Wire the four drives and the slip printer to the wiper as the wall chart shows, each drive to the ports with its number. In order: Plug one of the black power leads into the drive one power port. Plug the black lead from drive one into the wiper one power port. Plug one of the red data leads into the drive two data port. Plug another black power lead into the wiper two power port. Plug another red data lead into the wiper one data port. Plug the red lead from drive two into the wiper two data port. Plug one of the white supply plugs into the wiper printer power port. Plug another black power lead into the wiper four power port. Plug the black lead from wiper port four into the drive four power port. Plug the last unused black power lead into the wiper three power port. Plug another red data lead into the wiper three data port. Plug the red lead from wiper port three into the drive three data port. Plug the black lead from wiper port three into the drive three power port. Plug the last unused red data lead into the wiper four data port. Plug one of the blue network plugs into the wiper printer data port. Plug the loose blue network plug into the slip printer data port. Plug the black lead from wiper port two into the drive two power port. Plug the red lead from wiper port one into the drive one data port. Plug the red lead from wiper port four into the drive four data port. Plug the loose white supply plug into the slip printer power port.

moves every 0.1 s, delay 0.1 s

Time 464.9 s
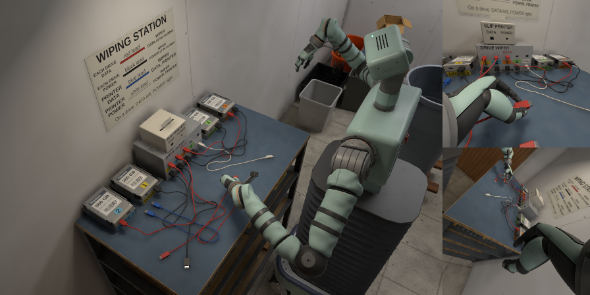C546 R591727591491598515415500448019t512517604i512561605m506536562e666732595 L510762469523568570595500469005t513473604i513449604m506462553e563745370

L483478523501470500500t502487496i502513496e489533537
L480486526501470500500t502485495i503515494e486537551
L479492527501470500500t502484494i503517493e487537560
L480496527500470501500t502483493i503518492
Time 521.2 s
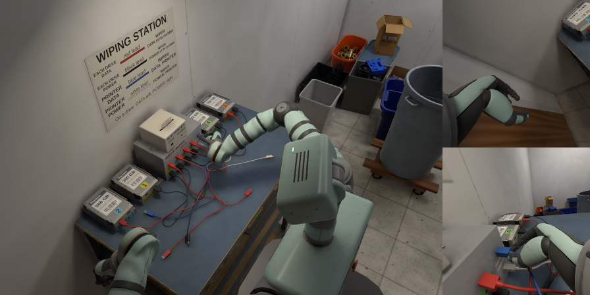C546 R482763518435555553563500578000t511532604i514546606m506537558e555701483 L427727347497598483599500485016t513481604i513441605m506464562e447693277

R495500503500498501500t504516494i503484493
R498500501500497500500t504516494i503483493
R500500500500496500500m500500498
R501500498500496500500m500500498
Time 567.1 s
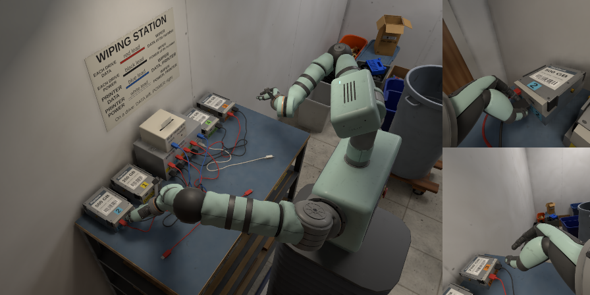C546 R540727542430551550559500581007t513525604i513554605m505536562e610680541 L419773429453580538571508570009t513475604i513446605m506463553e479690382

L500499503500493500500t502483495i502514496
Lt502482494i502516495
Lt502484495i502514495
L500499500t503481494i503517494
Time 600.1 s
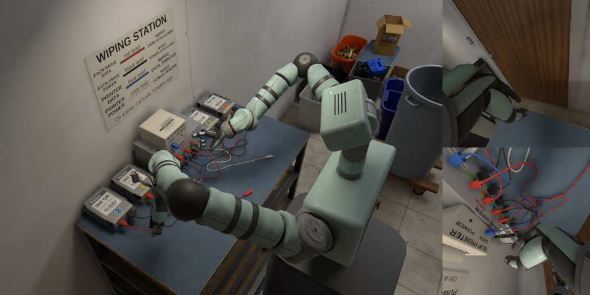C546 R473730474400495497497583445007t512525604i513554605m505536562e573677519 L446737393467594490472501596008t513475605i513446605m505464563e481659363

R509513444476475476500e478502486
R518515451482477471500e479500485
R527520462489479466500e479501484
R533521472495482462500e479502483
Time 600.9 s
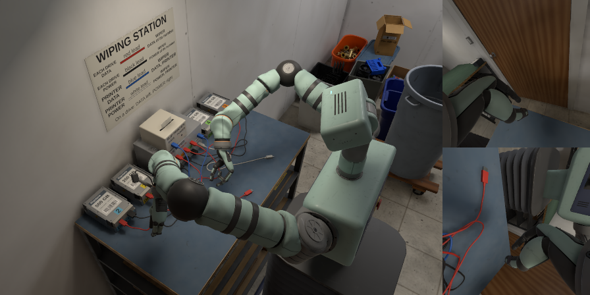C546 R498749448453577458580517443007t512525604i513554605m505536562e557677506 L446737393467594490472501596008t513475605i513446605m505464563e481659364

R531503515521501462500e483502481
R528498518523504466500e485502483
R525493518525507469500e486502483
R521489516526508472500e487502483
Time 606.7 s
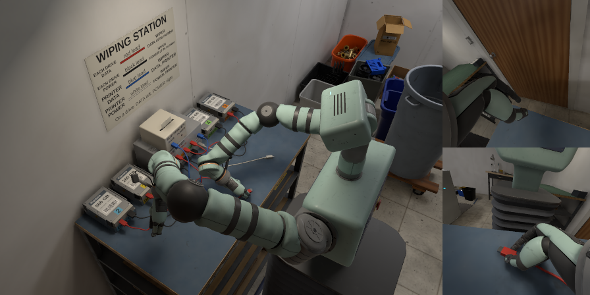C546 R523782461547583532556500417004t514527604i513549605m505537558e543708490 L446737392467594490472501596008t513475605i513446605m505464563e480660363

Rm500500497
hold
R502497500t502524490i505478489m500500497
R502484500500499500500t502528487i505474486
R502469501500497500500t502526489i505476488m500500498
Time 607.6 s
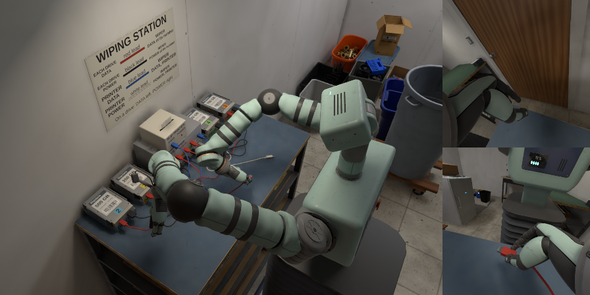C546 R521759468534583545579500439004t513527604i514549605m505538553e542689488 L446737392467594490472501596008t513475605i513446605m505464563e480660363

R489480541501471499500
R489491543501470499500t503527488i505475487
R489497543502469499500
R489498542502469499500
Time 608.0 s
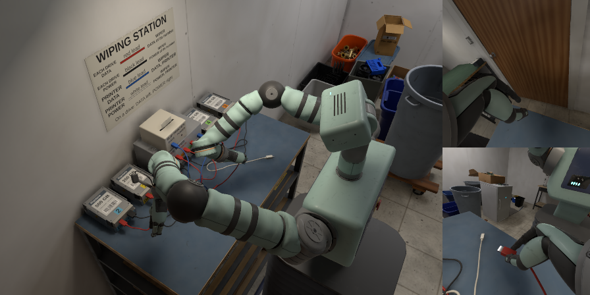C546 R515756487512582556598499480004t513527604i513549605m505538553e542680484 L446737393467594490472501596008t513475605i513446605m505464563e480660363

R489498541502469500500
R490498541502469500500t503525489i505476488
R490499541501469500500
R490499542501469500500
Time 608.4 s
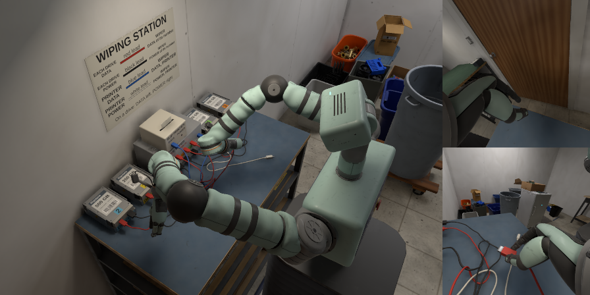C546 R509755505486581557597499526004t514527604i513549605m505538553e545675487 L446737392467594490472501596008t513475605i513446605m505464563e480660363

R489499544502470501500
R488500546501470501500
R487503548501470501500i505477489e518503532
R486509549501470501500e520509535
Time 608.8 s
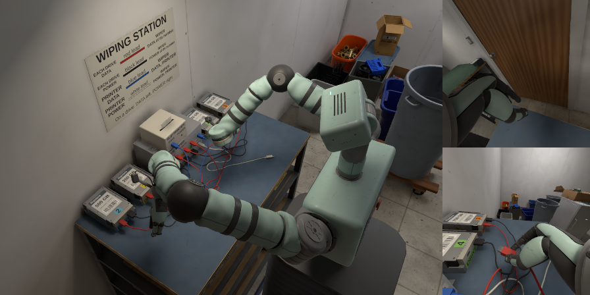C546 R502757525462580546576499565004t514527604i513549605m505538553e552672497 L446737392467594490472501596008t513475605i513446605m505464563e480660363

R486522544501473501500e514519529
R488533534501477501500
R491534521501485501500
R495528509501493501500
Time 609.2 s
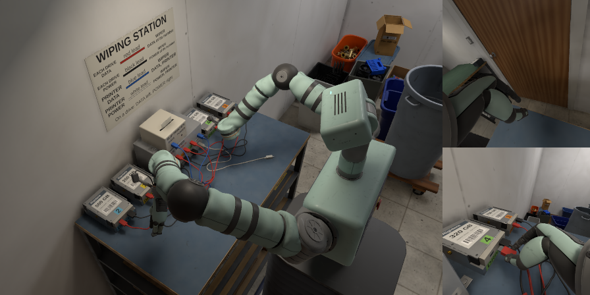C546 R497770538450580534555499583004t514527604i513549605m505538553e555682507 L446737393467594490472501596008t513475605i513446605m505464563e480660363

R498516502501497501500
hold
Rt501518494i503483493
Rt500511497i502490497
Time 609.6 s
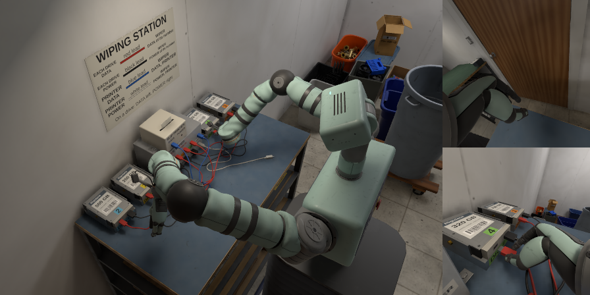C546 R496773538449579534554498584004t514527604i513549605m505538553e555685507 L446737392467594490472501596008t513475605i513446605m505464563e480660363

hold
hold
R499498503501492501500t500511497
R498498505502486502500
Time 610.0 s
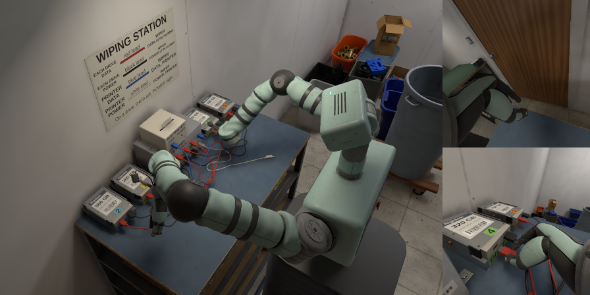C546 R495773539446578531547498588005t514526605i514550605m505538553e555685507 L446737393467594490472501596008t513475605i513446605m505464563e480660363

R499498505501489501500t500512496i501489496
R499498504500495500500t500511496i501490496
R499499503500499500500t500511497
R500499502500502500500t500512496
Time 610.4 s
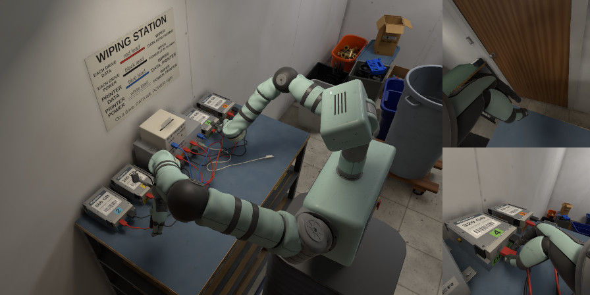C546 R494773540444578527541498591005t514526605i513549605m505538553e557685509 L446737393467594490472501596008t513475605i513446605m505464563e480660363

R500499501500504500500t500515495i502487495
R500499501500506500500t501519493i503484493
R500499501500508501500t502522492i503481492
R500499500500509501500t503525490i504479490
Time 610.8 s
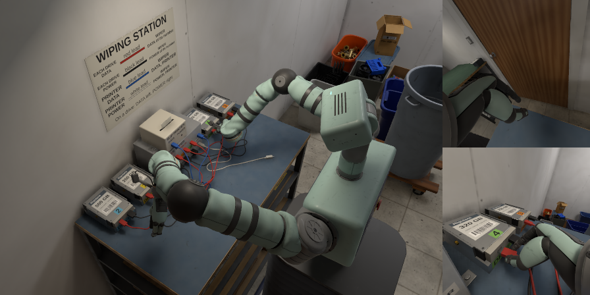C546 R494773540446578532549498587004t512526604i514549605m505538553e556686508 L446737392467594490472501596008t513475605i513446605m505464563e480660363

R498499499500508500500t505527488i504476488
R496499498500507500500t506529487i502473485
R497499498
Ri505474486
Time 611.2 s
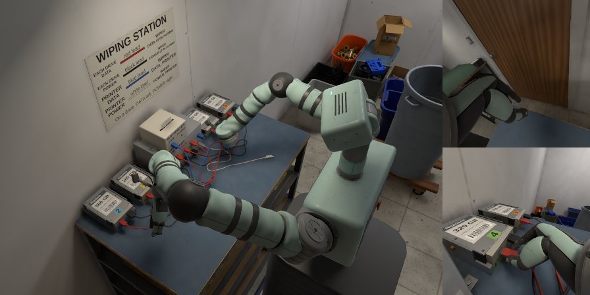C546 R494773540449578537557498582004t512527604i513549605m505538553e553688506 L446737392467594490472501596008t513475605i513446605m505464563e480660363

Rt506528487i505475487
Rt506526488i505476488
Rt505525489i504478489
Rt505524490i504478490
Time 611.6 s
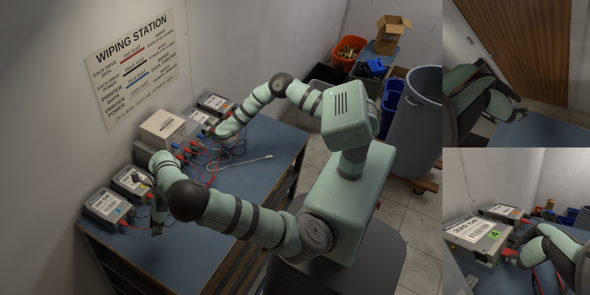C546 R494773540449578537557498582004t513527604i513549605m505538553e553688506 L446737393467594490472501596008t513475605i513446605m505464563e480660363

Ri504479490
hold
Rt506523491
R501500501504500507500
R502502501509499517500
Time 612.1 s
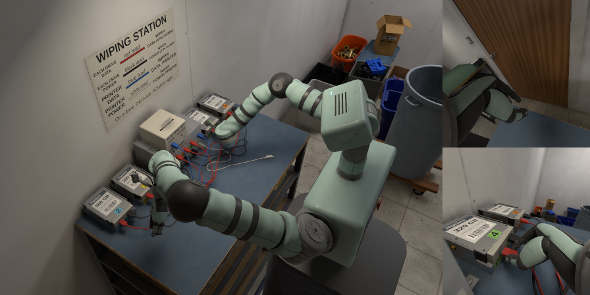C546 R494773540448577537557498582004t513527604i514549605m505538553e553688506 L446737392467594490472501596008t513475605i513446605m505464563e480660363

R501503501511498521500t505523491
R501502500512499521500
R500501501506501515500t505524490
R499500502499502508500
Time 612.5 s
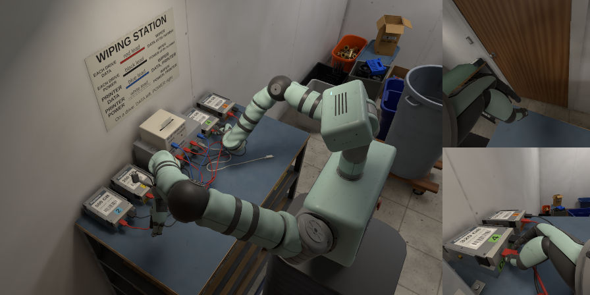C546 R494774540429553547555501583004t514527604i514549605m505538553e552692505 L446737392467594490472501596008t513475605i513446605m505464563e480660363

R498499502501500502500
R498499502506497497500t505525489i504478489
R497499502503498498500
R497499502497502502500i504477489
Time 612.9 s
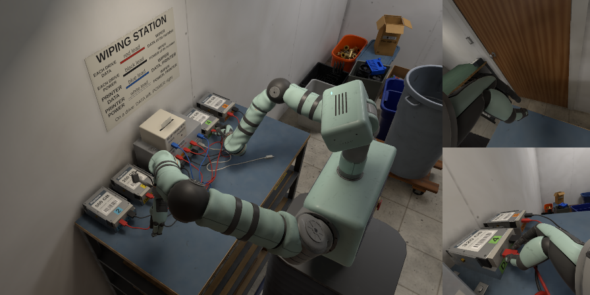C546 R493774540428551547554499584004t514527604i514549605m505538553e551693504 L446737392467594490472501596008t513475605i513446605m505464563e480660363

R498498502497503503500t505526488
Ri505476488
hold
R498499502
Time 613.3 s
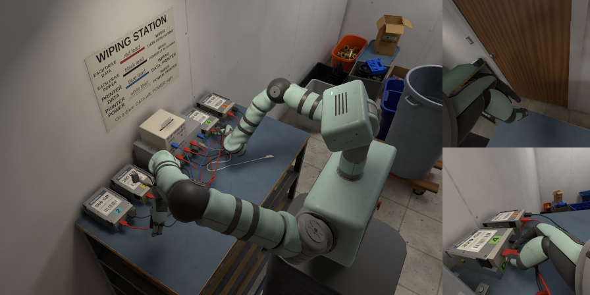C546 R493773540428551547556503582004t514527604i513549605m505538553e552693505 L446737392467594490472501596008t513475605i513446605m505464563e480660363

Rt506528487i506474486
R498499503499500500500t507535481i508468480
R497499503t507535480i508467479
R497498503499500500500t507536480
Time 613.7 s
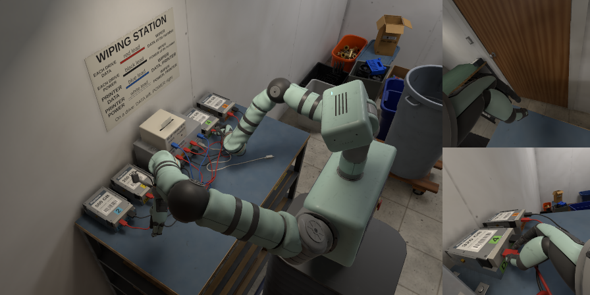C546 R493774540428551547556504583003t514528604i513549605m505538553e552693505 L446737392467594490472501596008t513475605i513446605m505464563e480660363

R496499503498501500500
R495499504497503502500
R493499505495504504500
R492500505498502502500
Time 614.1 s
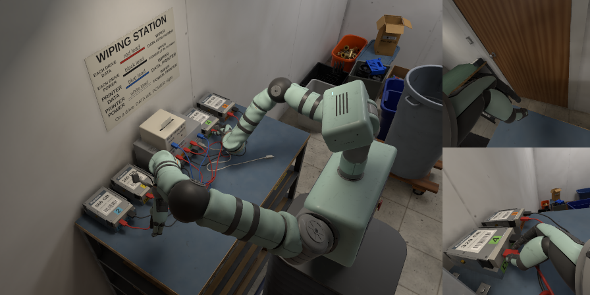C546 R492773541428552547559509580003t514527604i513549605m505538553e553693506 L446737392467594490472501596008t513475605i513446605m505464563e480660363

R494501504504498498500
R496500503502499499500
R496500503497503502500
R496500503496503503500
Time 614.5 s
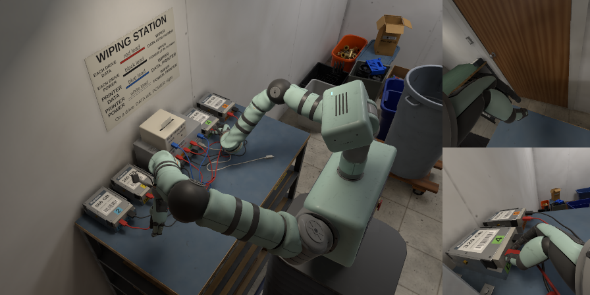C546 R491773541429552548560508580003t514527604i513549605m505538553e552694505 L446737392467594490472501596008t513475605i513446605m505464563e480660363

hold
hold
hold
R499500502501499499500
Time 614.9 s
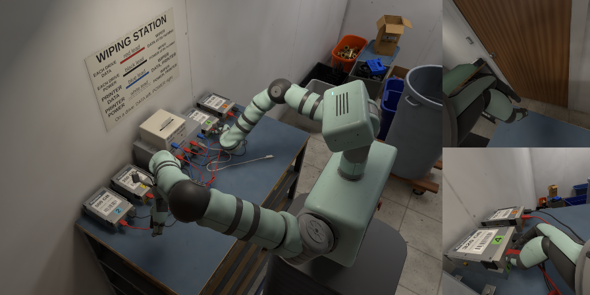C546 R491773541429552548560510579003t514527604i513549605m505538553e552694506 L446737392467594490472501596008t513475605i513446605m505464563e480660364

R500500501503498498500
R502500500504497497500
R503500499504497497500
hold
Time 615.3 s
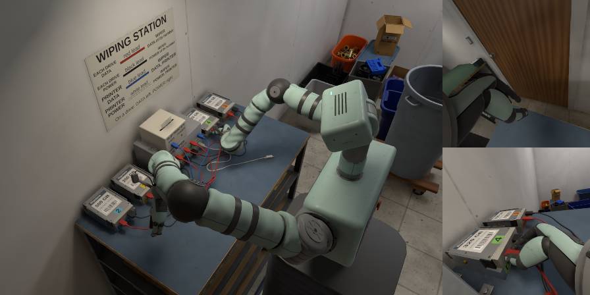C546 R491774541429552547557504582003t516527604i513549605m505538553e552693505 L446737393467594490472501596008t513475605i513446605m505464563e480660363

hold
hold
Rt501520492i503482492
Rt499500500i500499500
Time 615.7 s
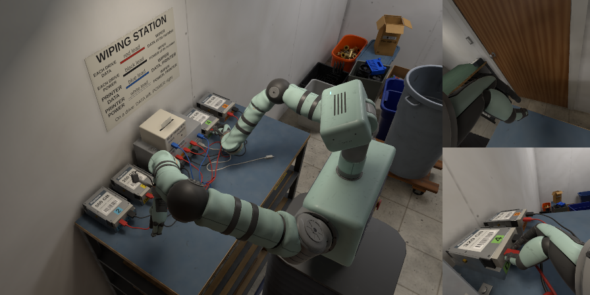C546 R492774541429552547557503582004t516527604i516549605m505538553e552693505 L446737393467594490472501596008t513475605i513446605m505464563e480660363

Rt500499500i499501500
Rt500499500i496501500
Rt500499499i499502499
Rt500498499i499502499
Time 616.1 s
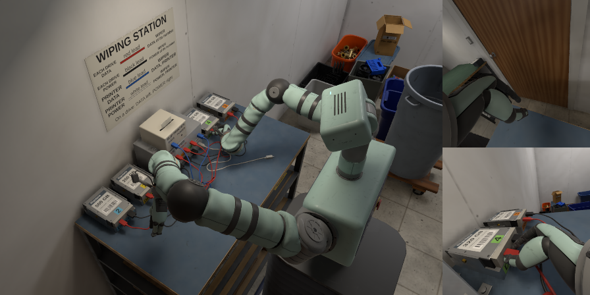C546 R492774541429552548557504582008t516524604i514552605m505538553e552693505 L446737393467594490472501596008t513475605i513446605m505464563e480660363

Rt498494500i499507500m500499504
Rm500499503
Rt497497501m500499507
Rt498500500m500500504
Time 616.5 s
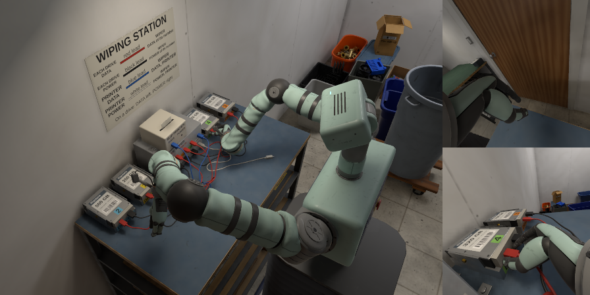C546 R492774541429552548557504582015t514519604i513557605m505537556e552693505 L446737393467594490472501596008t513475605i513446605m505464563e480660363

Rm500500503
Rm500500502
R505493498m500500502
R512483493500502500500
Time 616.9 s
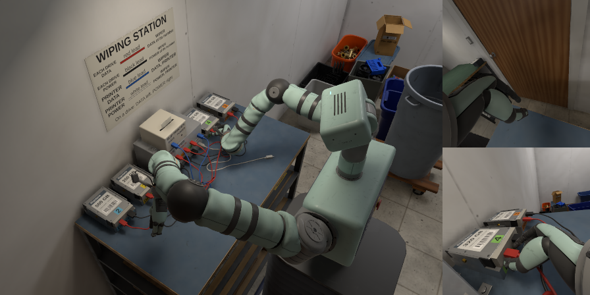C546 R492773541429552548557504582014t513520604i513558605m505536560e552692505 L446737393467594490472501596008t513475605i513446605m505464563e480660363

R517478487500509500500m500500502
R521479483499520499500m500500502
R521484481499527498500
R520490480498531497500
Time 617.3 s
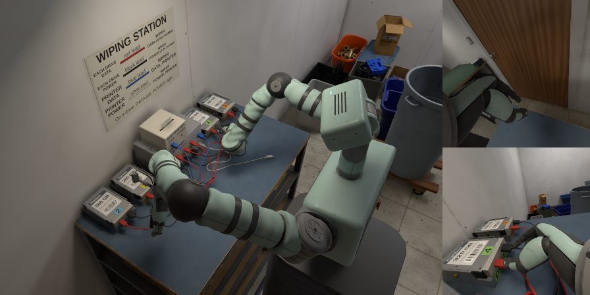C546 R502764533448554566580503560014t513520604i513558605m505536562e550685501 L446737392467594490472501596008t513475605i513446605m505464563e480660363

R519495481498533498500
R518498483498533498500
R517499484497533498500
R516499485497533499500
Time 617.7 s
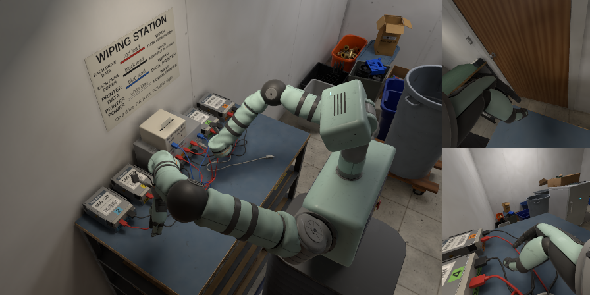C546 R510764527482557580598502520014t513520604i513558605m505536562e545689494 L446737393467594490472501596008t513475605i513446605m505464563e480660363

R516500485497532500500
R516501486497532500500
R516501487497532500500
R515500488497532500500
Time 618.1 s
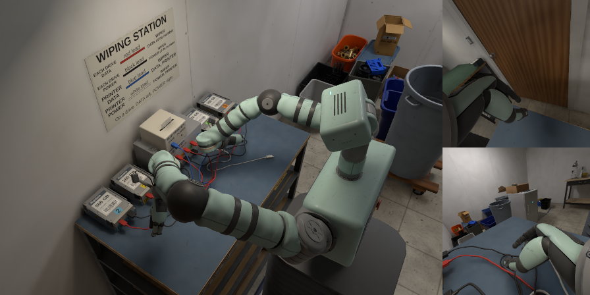C546 R518765520526561575594502466014t513520604i513558605m505536562e542696490 L446737392467594490472501596008t513475605i513446605m505464563e480660363

R516501488497532500500
R518501489498531501500
R519501488498531501500
R521501487497532502500
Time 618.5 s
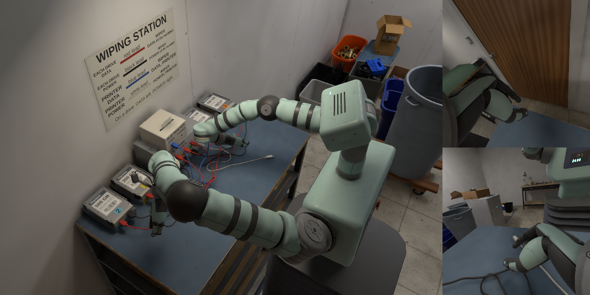C546 R525766514554564556571501430014t513520604i513558605m505536562e544702493 L446737392467594490472501596008t513475605i513446605m505464563e480660363

R522503487498531502500
R523505487498529501500
R521507488498525501500
R515510492499520502500
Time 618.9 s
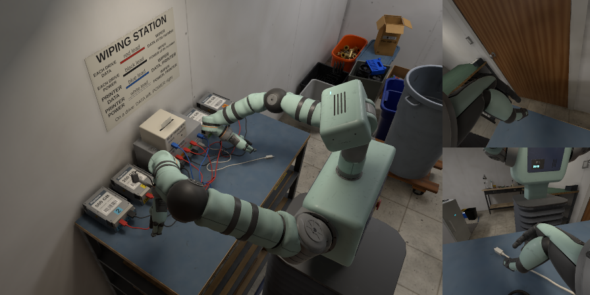C546 R534769507571567524532500405014t513520604i513558605m505536562e553703506 L446737393467594490472501596008t513475605i513446605m505464563e480660363

R509509495500513502500e515513516
R505504498
R503500499500501500500
hold
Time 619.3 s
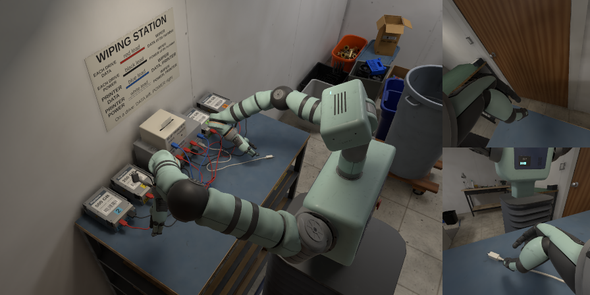C546 R536771506572567518524500403014t513520604i513558605m505536562e557706511 L446737393467594490472501596008t513475605i513446605m505464563e480660363

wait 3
R502499499
hold
hold
R511502500500501500500
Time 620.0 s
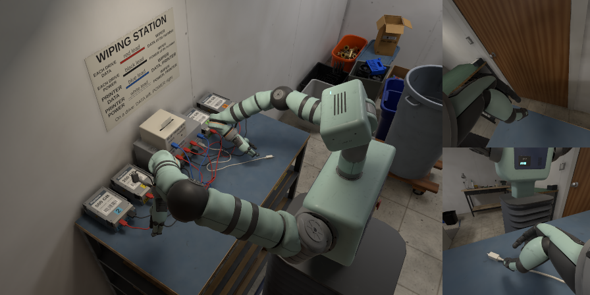C546 R536772506572567518524500403014t513520604i513558605m505536562e557706511 L446737393467594490472501596008t513475605i513446605m505464563e480660363

R520505502500502500500t500505499i501495499
R524507504500503499500t499501500i500499500
R525509504500503499500t500507499i501493499m500500499
R521513503t500498501i500502501m500501500
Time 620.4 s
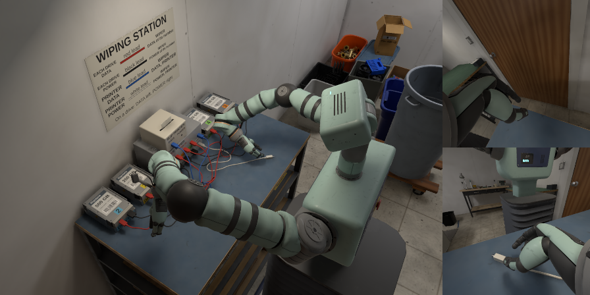C546 R544775507573566516521500402011t513522604i513556605m505536562e565707518 L446737393467594490472501596008t513475605i513446605m505464563e480660363

R514516501
R507515500m500500501
R503511499
R502505499
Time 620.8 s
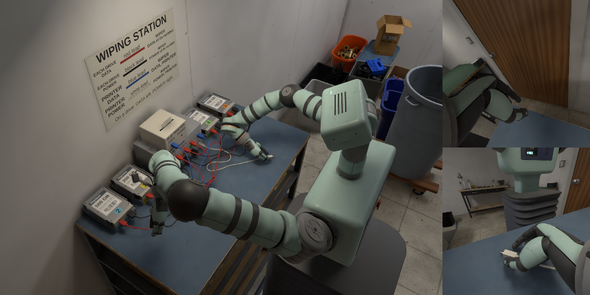C546 R549782508573566515521500402013t513521605i513558606m505537562e567711518 L446737393467594490472501596008t513475605i513446605m505464563e480660363

hold
Rt498500500i499500500
hold
Rt498505500i499497500
Rt499506500i500494500
Rt499507500
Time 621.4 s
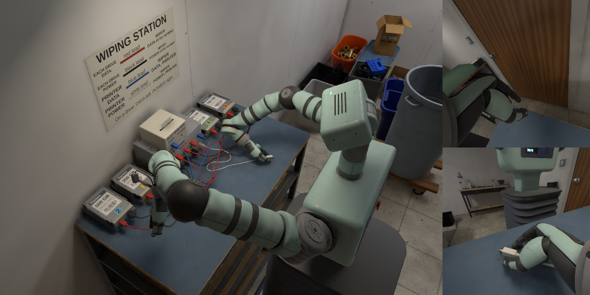C546 R549782508573566516521500402013t514521605i513557606m505536563e567711518 L446737393467594490472501596008t513475605i513446605m505464563e480660363

Rt499507499i500492499
Rt499507499i500491499
Rt499506498i500491498m500500499
R502501501500500500500t500513495i502484494m500500498
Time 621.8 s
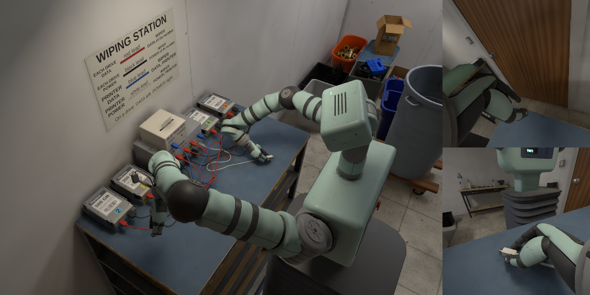C546 R549782508573566515520500402004t513529605i513553606m505536563e567711518 L446737392467594490472501596008t513475605i513446605m505464563e480660363

Rt502520492i504476490m500500497
R501500502t502520492i504476490
Ri504478490m500500497
hold
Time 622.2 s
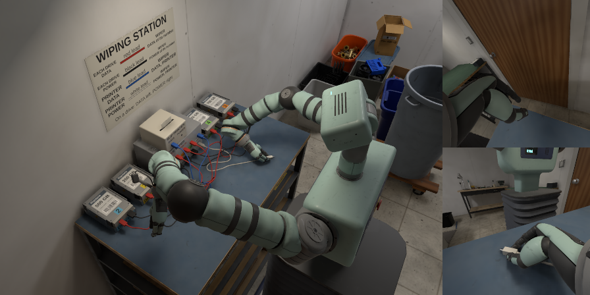C546 R549782508574566515520499402000t513532604i513551606m505537560e566711518 L446737392467594490472501596008t513475605i513446605m505464563e480660363

Rm500500497
hold
R502498501t502520491i504476489m500500497
R502485501500499501500t502522490i504475488
R501469500500496500500t502519491i504478490m500500498
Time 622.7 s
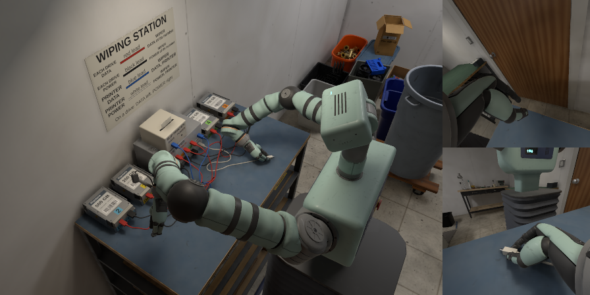C546 R549782508573566515521500402000t513532604i514550606m506537556e567709519 L446737393467594490472501596008t513475605i513446605m505464563e480660363

R498456497500487500500t502517493i503481492m500500498
R494449495500477500500t503519491i503478490m500500498
R485453493500472499500t504522490i505476489m500501498
R476461491500471499500t504523489i505475488
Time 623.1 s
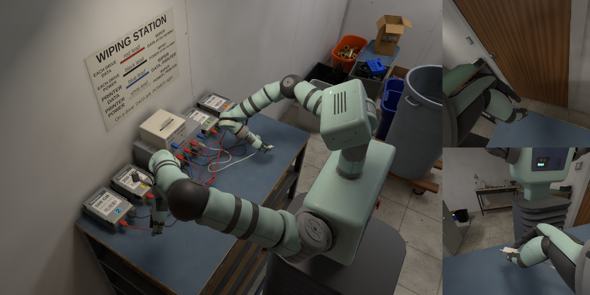C546 R545761508565567537549500413000t513532604i513550605m506537553e562692515 L446737393467594490472501596008t513475605i513446605m505464563e480660363

R471471491500470499500
R469480491500470499500
R469486492500470499500
R469489492500469500500
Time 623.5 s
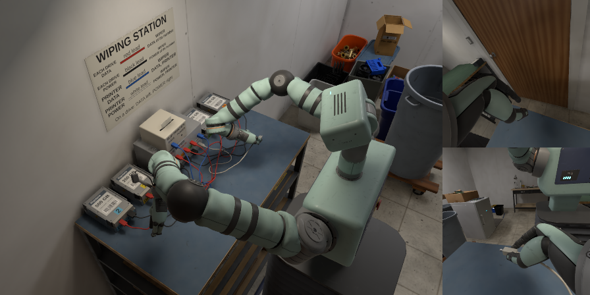C546 R530751505543566561583499444000t513532604i513550605m506538553e549682498 L446737393467594490472501596008t513475605i513446605m505464563e480660363

R470490493500469500500
R471490493501470500500
R471490493500470500500
R470491494500470500500
